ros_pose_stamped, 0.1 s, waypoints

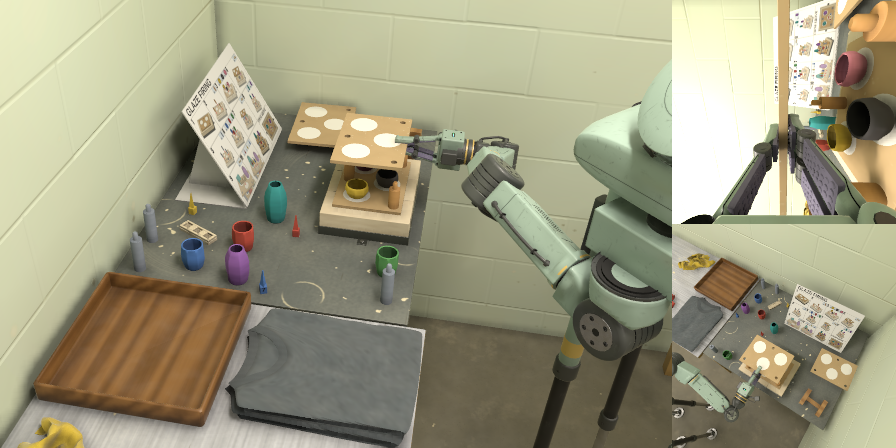R 104 -737 201, 72 -70 2, 1 -1 -100, 9. Base. Camera 1198 518 1158, -47 -66 -59, -82 57 3
pose: {position: {x: 0.1044, y: -0.7371, z: 0.2010}, orientation: {x: -0.272, y: 0.646, z: -0.658, w: 0.277}}
gripper: {position: 0.0089}
base: {forward: 0.0000, left: 0.0000, turn_left: 0.000}

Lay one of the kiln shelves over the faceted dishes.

pose: {position: {x: 0.0936, y: -0.7400, z: 0.1825}, orientation: {x: -0.269, y: 0.639, z: -0.663, w: 0.281}}
gripper: {position: 0.0003}
base: {forward: -0.0001, left: 0.0000, turn_left: 0.000}
